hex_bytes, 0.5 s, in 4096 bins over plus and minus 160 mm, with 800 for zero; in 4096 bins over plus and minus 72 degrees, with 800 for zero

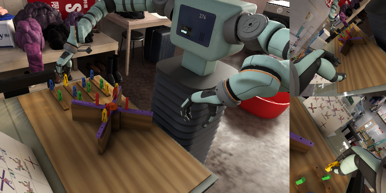R -327 521 898, -1 100 0, -59 -1 -81, 5, tips 12 27 105, 13 52 105, 6 37 54. L 174 362 447, 0 100 1, 85 0 -53, 31, tips 12 -18 104, 18 -61 105, 4 -62 105. Base. Camera 703, 5 55 83, 100 -9 0

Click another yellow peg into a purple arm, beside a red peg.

D758536FC7EF80E63AFFF80080080080080D8018008008008008048008008008009E1800800800800800800800800800800800800
